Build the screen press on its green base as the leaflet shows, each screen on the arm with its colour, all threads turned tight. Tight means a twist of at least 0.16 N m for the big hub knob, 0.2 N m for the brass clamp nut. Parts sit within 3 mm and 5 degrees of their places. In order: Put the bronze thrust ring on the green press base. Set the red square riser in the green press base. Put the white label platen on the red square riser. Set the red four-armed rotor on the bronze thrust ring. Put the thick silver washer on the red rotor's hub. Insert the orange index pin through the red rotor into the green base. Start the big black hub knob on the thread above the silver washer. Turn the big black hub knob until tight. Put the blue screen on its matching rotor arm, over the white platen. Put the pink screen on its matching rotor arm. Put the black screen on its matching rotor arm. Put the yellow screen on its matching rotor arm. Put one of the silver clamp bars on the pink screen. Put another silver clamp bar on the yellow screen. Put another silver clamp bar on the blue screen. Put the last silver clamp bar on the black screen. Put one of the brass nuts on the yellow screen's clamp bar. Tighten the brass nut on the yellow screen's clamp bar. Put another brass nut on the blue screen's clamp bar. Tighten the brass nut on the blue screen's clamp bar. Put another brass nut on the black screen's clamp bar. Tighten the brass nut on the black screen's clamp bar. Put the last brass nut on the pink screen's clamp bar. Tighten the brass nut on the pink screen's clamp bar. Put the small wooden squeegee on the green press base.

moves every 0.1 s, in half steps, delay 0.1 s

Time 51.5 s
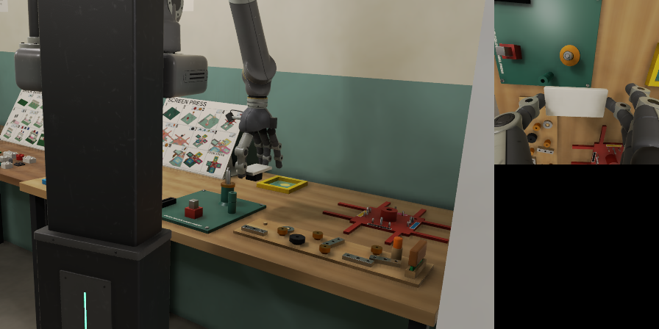C513 R508579599501600501554499584104t500434676i530595676m500561678r470595676e478417581

R412476448e478460473
R412476448499502502500e479462471
R412478447e483466471
R412486447e497476476
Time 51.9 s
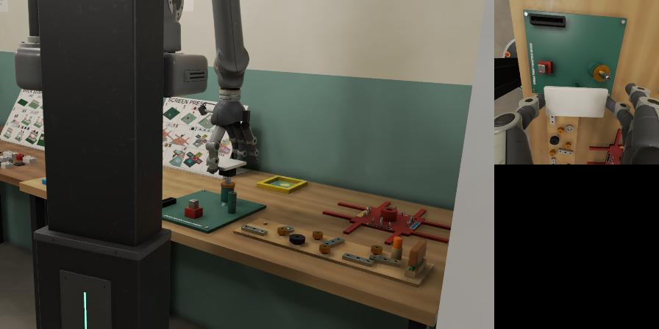C513 R489574587501600501555499583104t500434676i530595676m500561678r470595676e473408574

R417502449498500501500e521494486
R438538460e554538515
R459568474e578576538
R478570490e573582537
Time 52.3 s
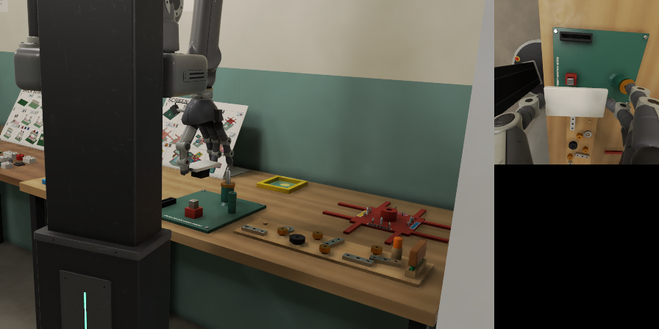C513 R471575576501600500555499583104t500434676i530595676m500561678r470595676e478408572

R493552498
R498526501
R499508498
hold
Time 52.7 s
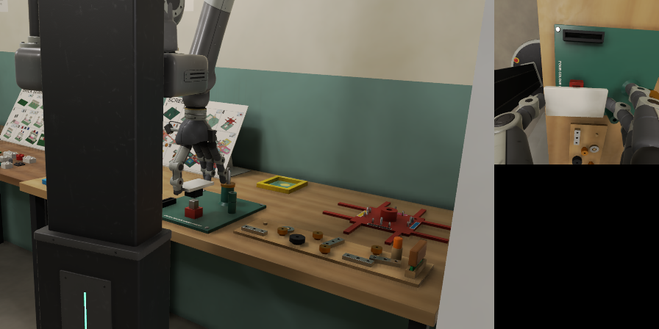C513 R468587575500600500555500583104t500434676i530595676m500561678r470595676e489421578

hold
R500500500
R501504502500502500500
R503508503
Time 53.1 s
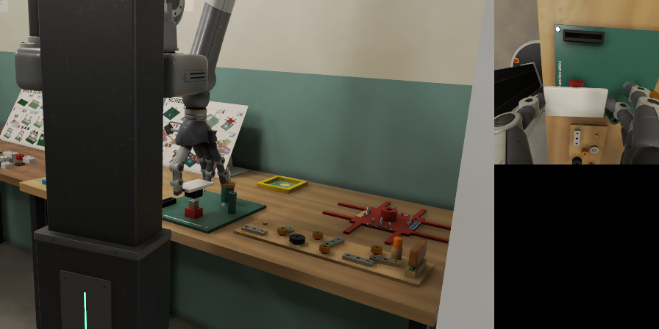C513 R469587575500600500555500583104t500434676i530595676m500561678r470595676e490422578

R502510501501502502500
R502510499
R500510500
R498510501
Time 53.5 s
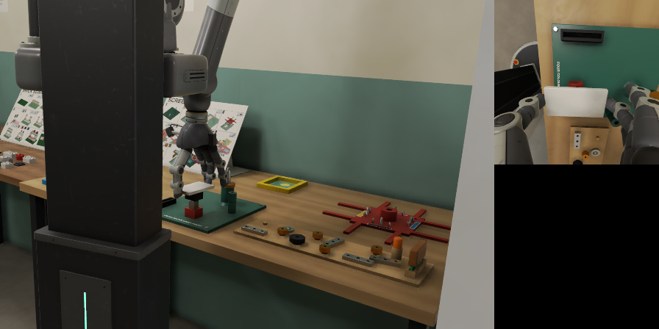C513 R469589575499600500557500582104t500434676i530595676m500561678r470595676e492424579

R498510501
R500510500
R502510499
R500510500
